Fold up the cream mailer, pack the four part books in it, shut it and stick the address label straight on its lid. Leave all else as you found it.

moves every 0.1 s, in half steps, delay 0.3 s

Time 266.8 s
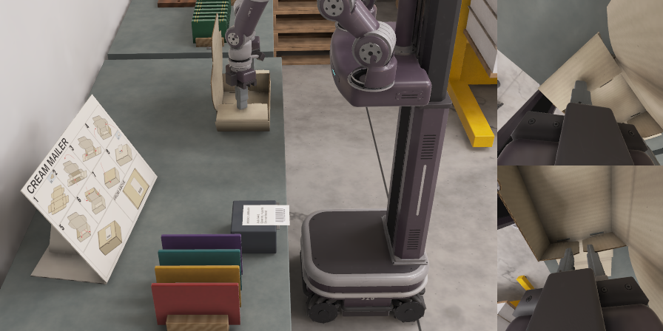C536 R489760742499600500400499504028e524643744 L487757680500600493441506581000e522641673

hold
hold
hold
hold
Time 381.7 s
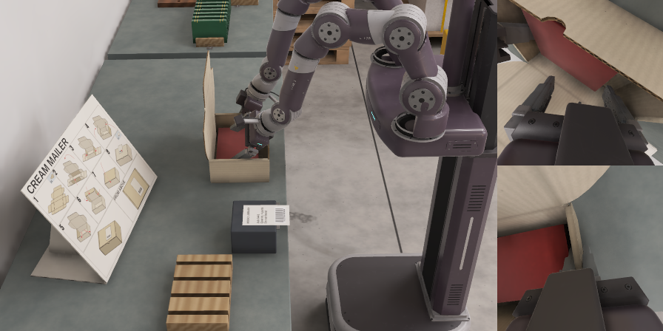C536 R481771674453588500500500600013e538658677 L481760633438569536500546411094e545657604

R502498500500500500513 L511446483504500500495
L522422474510502499500
L531410465518500496490
L526414456530498479500
R504494500 L513424447541494460490
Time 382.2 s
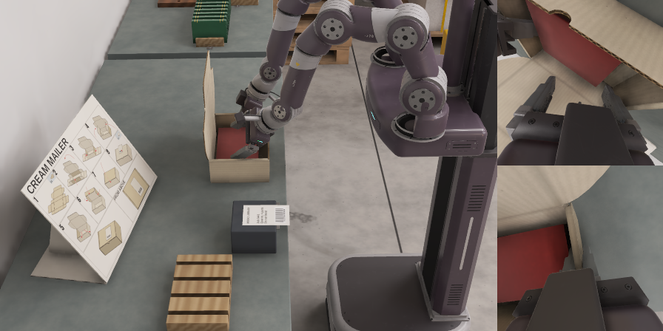C536 R481771674453588500500500600015e538658677 L482755632438569537500547412089e547653602

R512474501500500504500 L499438440545492444500
R522452500501500508500 L490448435549492436490
R532426499501500512500 L486454433550490429500
R536404501499498516508 L484454433554488425492
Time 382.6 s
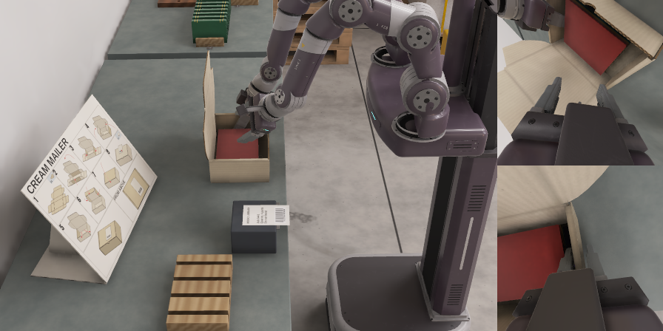C536 R481771674453588500500500600026e538658677 L486737623446568550509564424069e552638591

R532396521498490524500 L482452451555488421500
R522398548497480530512 L476450474555490421493
R508402566495472533500 L465450493556490423500
R494408569493468531504 L454452502558488425493
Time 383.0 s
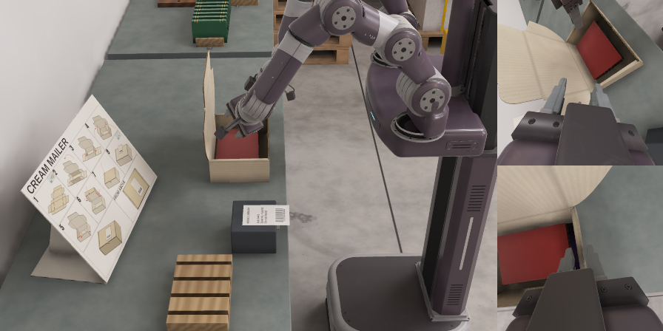C536 R487756674445584500500500600030e548645677 L483727610475565572549573452051e543638577

R485422559494470527500 L444452507558486423500
R481444542496476520500 L439454509558488425497
R488468523497484512500 L447460509549490438500
R495486510 L460472507538492455500
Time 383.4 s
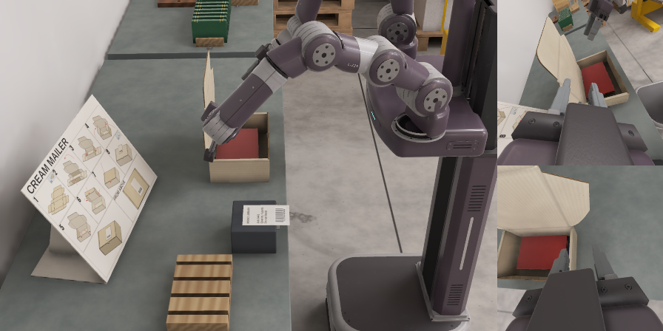C536 R489735686429569486481501598046e561634689 L475716606499538593587546482037e531656568

L476480506524494474500
L492490505511496489500
hold
hold
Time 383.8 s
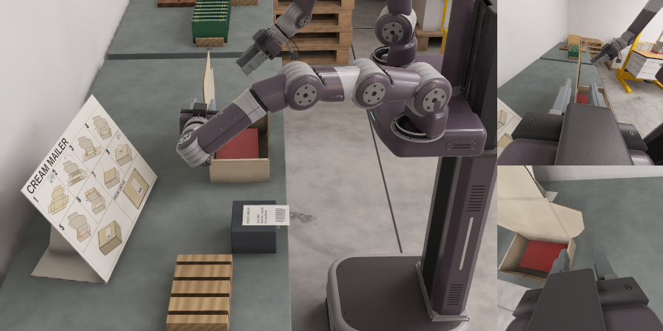C536 R486728692425562476469500595046e562632696 L464709608502505600600504498034e523677567

L502498528500500500497
L503498554500500500492
L505498554
L505498538500500504487
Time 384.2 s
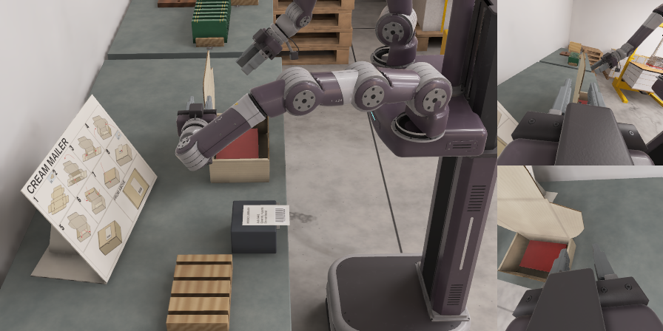C536 R486728693425561476469500595046e562632696 L463708609501500600600499499034e523679567

L504498518499500530500
L506498505499498562500
L514500499500498588500
L524500500500500598500
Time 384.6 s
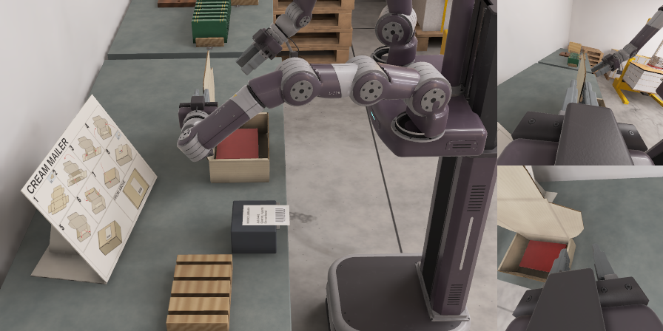C536 R486728693425561476470500595046e562632696 L463708619501500600600500499013e522676572

L530502499500500594500
L532506499499500584500
L530510499499500580500
L530514499499500580500
